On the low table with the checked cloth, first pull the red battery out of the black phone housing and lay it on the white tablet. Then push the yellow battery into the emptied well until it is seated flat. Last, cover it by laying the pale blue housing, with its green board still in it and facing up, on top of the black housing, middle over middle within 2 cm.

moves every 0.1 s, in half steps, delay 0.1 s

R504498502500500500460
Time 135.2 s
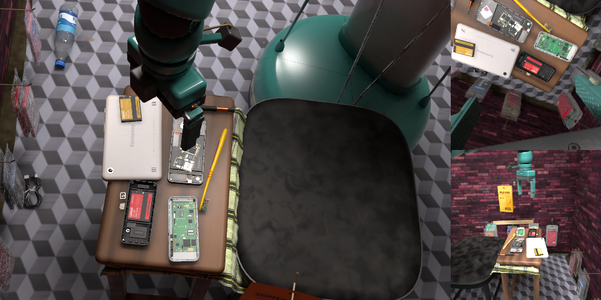C561 R504666352500600500562500421110e532598400

R500500504503488504460e506490499
R495504505507468511460
R493504505510452515460
R491508505514446518500
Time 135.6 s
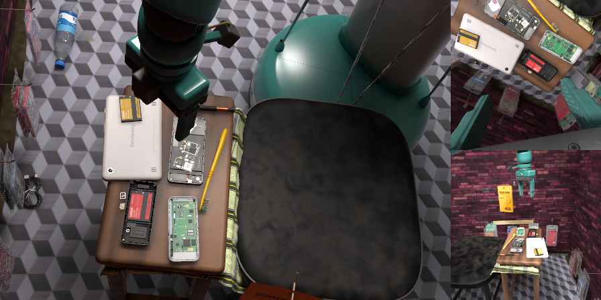C561 R503667353495600503572506431069e533596399

R489502505514446518500e533500480
R492500503516446516500
R492496503518448516500
R489500505518448516500
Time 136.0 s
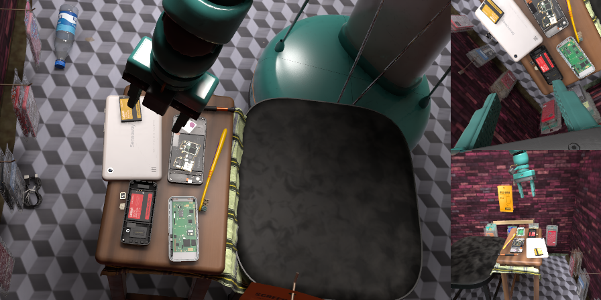C561 R501667353481598509591521465062e538598396

R492496501520448517500
R490490503522448515500
R492494497523448513500
R490492497522448515500e519506494
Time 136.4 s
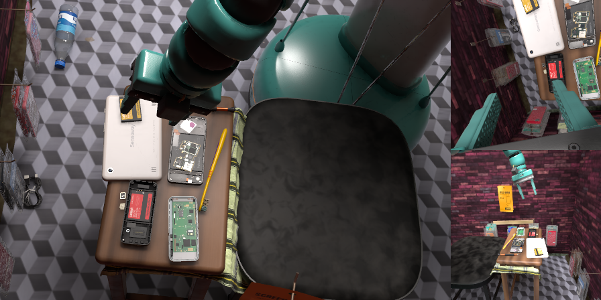C561 R499667353468594513595532500062e543599394

R492488497524450515500e518512498
R493488495525450513500e519516496
R495486493527450513500e521518496
R495484491529452514500e520520498
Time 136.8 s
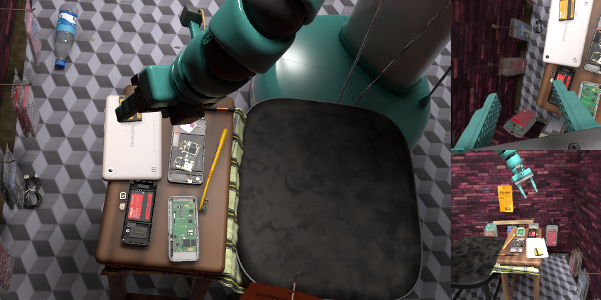C561 R497665351452587514581538544062e547600394

R495484491529454514500e523520495
R495482489531454514500e523512495
R497480488533454514500
R500478486532454516500e522522499
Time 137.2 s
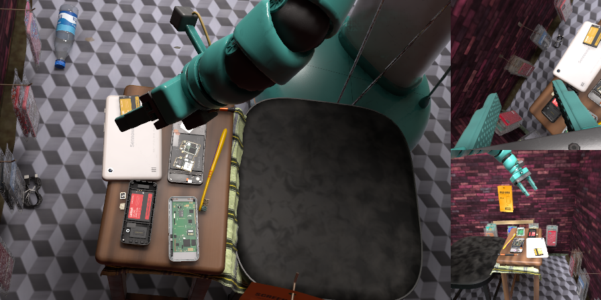C561 R495662349439578513557531576062e551603393

R504476484532454516500e524532501
R502482486535456514500e518524504
R504476484537458514500e520510498
R506476485536458516500e520510502
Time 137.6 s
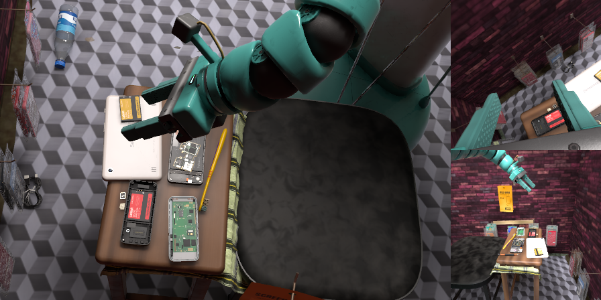C561 R495657346428568509526515595062e556606393

R506478485529466514500e518510502
Re506510501
hold
hold
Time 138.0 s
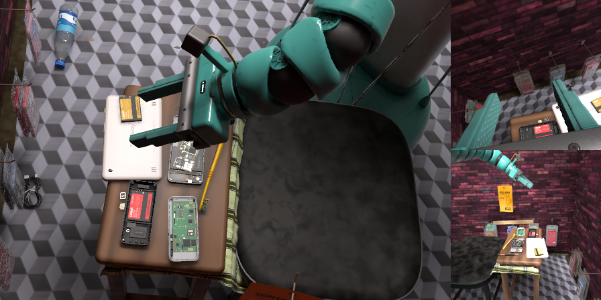C561 R496654343421562505507500600062e559608393

R502502502500500500500
hold
R502504502e500506500
R502512502
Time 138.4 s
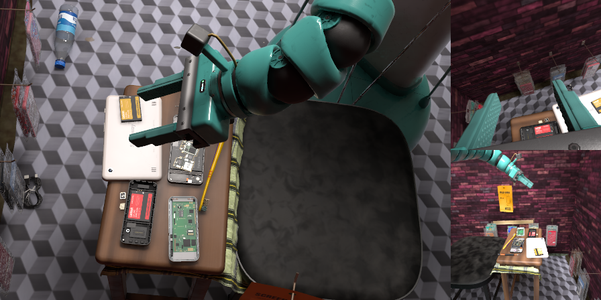C561 R496654343421562505507500600062e559608393

R500522502e500524498
R500528500
R502540500e500542498
R502544500e502546500
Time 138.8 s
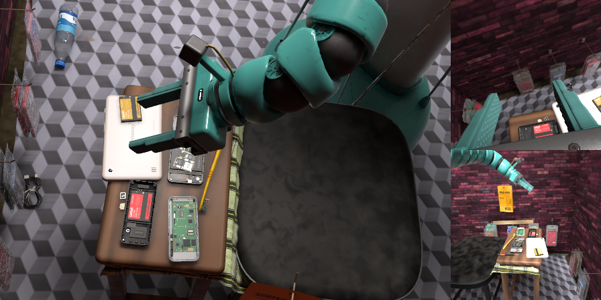C561 R496660343421562506507500600062e559612393

R502550502e502552500
R502548502e502550500
R502548500e502550500
R502544500e502548500
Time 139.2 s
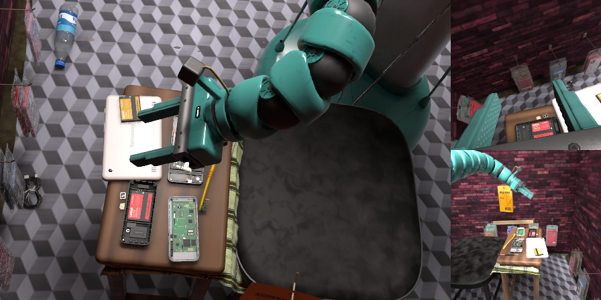C561 R496670343421562505507500600062e559622393

R502544500e502548500
R502546502e502548500
R500546502e500550498
R500544502e500548500
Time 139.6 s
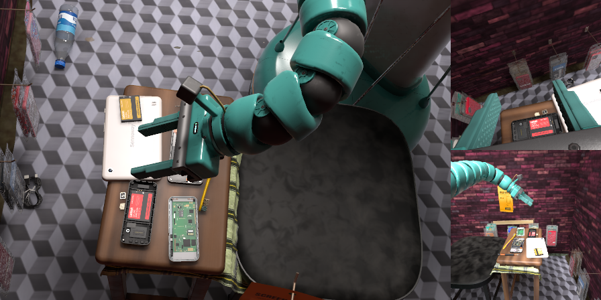C561 R496680343421562506507500600062e559632393

R502544500e502548500
R502546500e502548500
R502546500e502548500
R502546502e502548500
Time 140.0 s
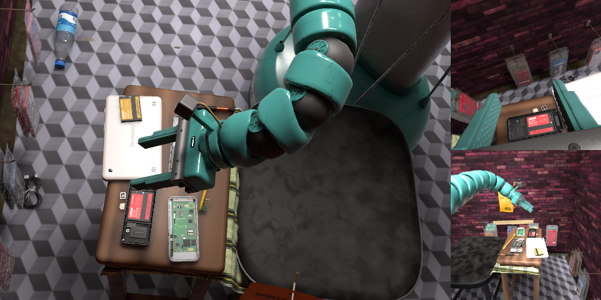C561 R496690343421562505507500600062e559642393

R502546502e502550500
R500546502e500550500
R500546500e500550498
R502546500e502548500
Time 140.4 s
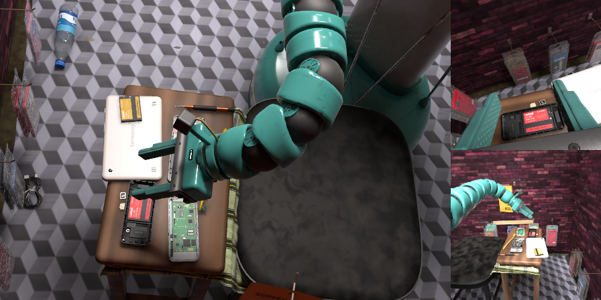C561 R496700343421562505507500600062e559652393

R502548500e502548500
R502546502e502548500
R500544502e500548500
R502544500e502548500
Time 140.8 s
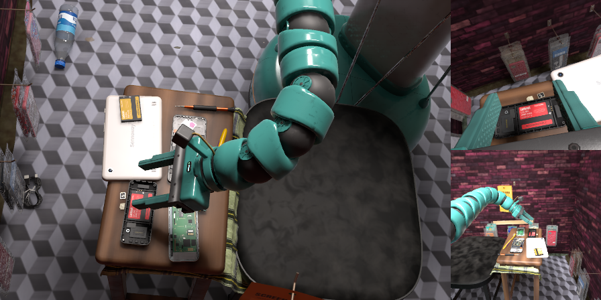C561 R496710343421562505507500600062e559662393

R500540500e500546498
R502532500e500540500
R502522502e500526500
R502512502e498516502
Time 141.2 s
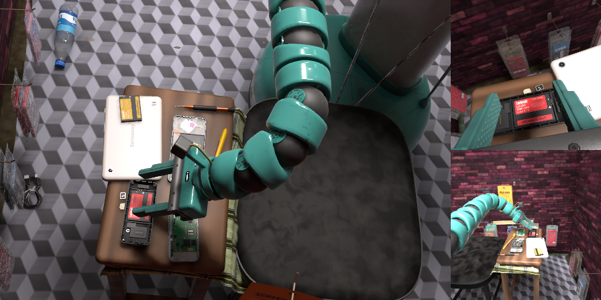C561 R496718343421562505507500600062e559671393

hold
hold
hold
R498516500
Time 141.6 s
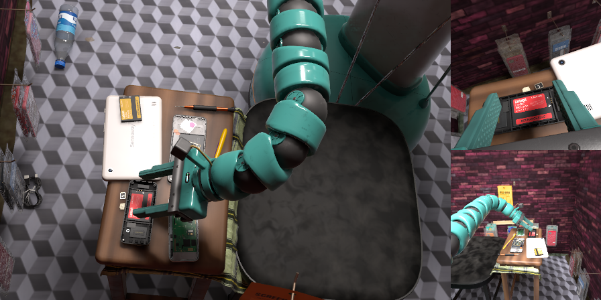C561 R496719343421562505507500600062e559673393

R496534500
R498542500
R500536498500498500500
R498520500
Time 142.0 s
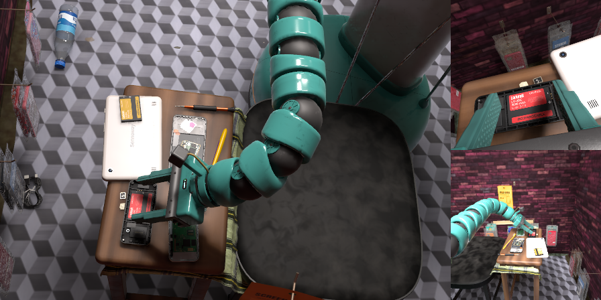C561 R495726343421562506507500600062e559676393

hold
hold
hold
hold
hold
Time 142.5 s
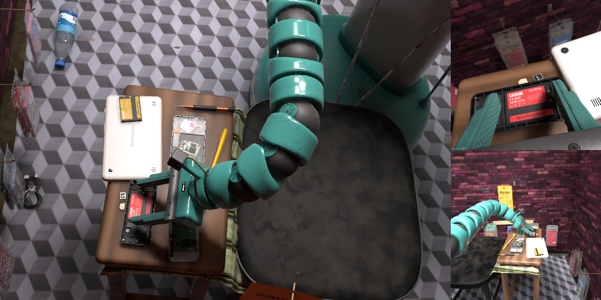C561 R495728343421562505506500600062e559678393

hold
R502496502
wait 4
R502500500
R502502498
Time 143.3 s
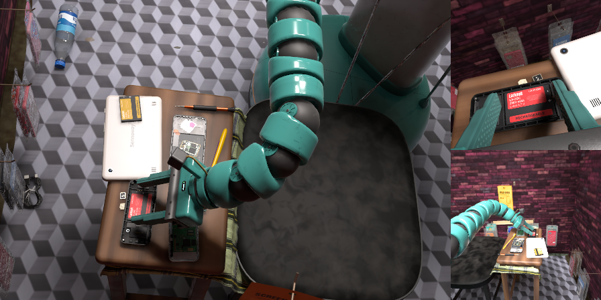C561 R495727343421562505506500600062e559678393

R502504498
R502506500
R502508502
R500508500
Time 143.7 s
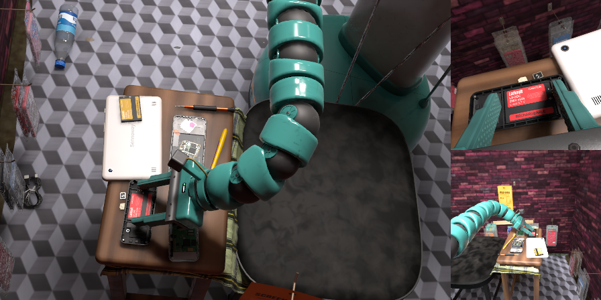C561 R495729343421562505506500600062e559678392

R500508500
R502512500
R502498502
hold
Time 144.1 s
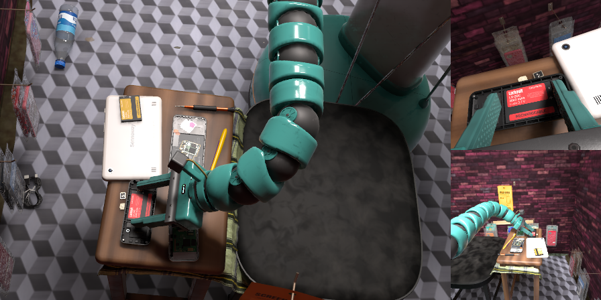C561 R495729343421561505506500600062e559679392

hold
hold
hold
hold
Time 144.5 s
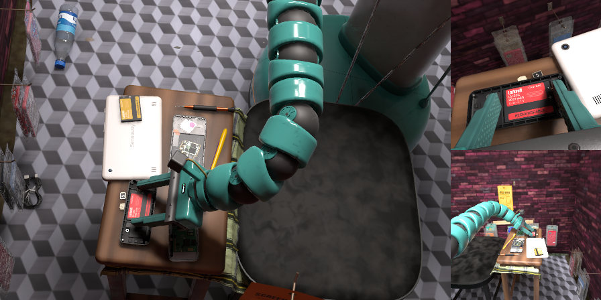C561 R495729343421562505506500600062e559679392

R502504500
R502508500
R502512500
R502514502500500500497
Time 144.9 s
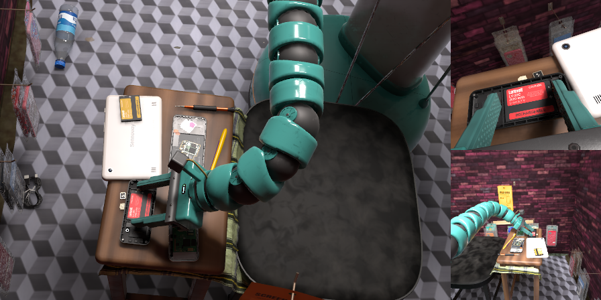C561 R495729343421561505506500600062e559679392

hold
hold
R502514500500500496497
hold
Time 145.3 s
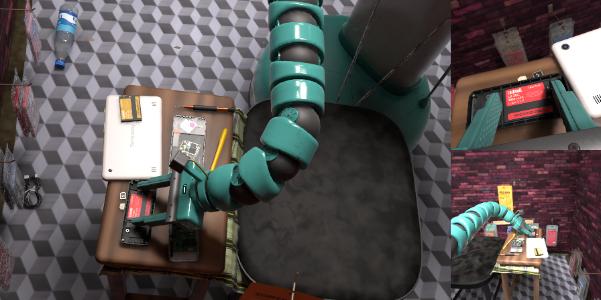C561 R495729343420560505506500600058e560680392

hold
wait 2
R502510502
R502506502
R502502500
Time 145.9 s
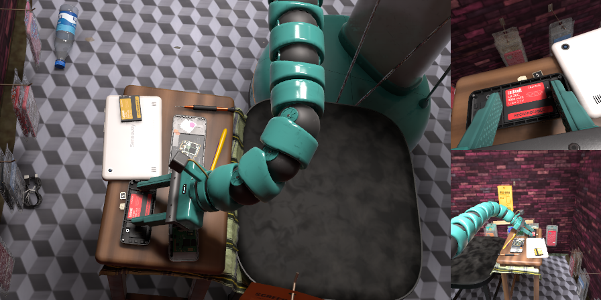C561 R495729343421561505506500600058e560679392

R502498500
R502496500
hold
hold
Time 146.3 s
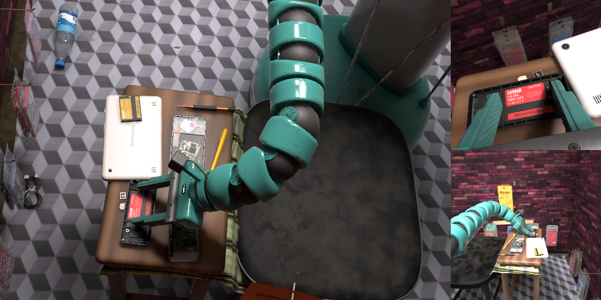C561 R495729343421561505506500600058e559679392

R502496502
R502494502
hold
R500496500
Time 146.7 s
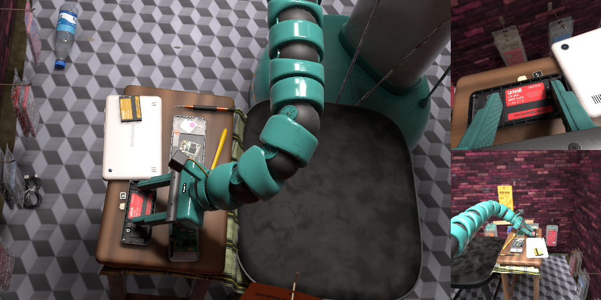C561 R495729343421562505506500600058e559678392

hold
R500496500
hold
R502496502
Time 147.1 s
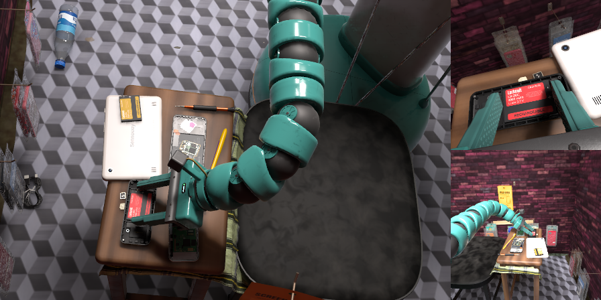C561 R495728343421562505506500600058e559678392

R502496502
hold
hold
R500496500
hold
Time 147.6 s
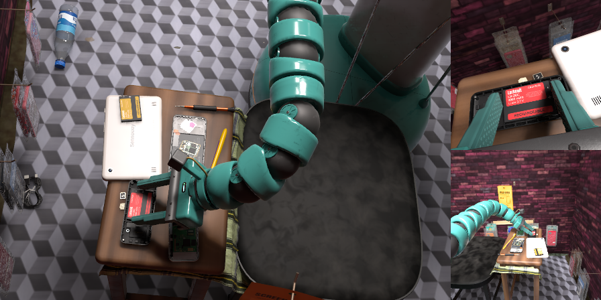C561 R495728343421562505506500600058e559677392

R502494500
hold
R502492502
R500492502
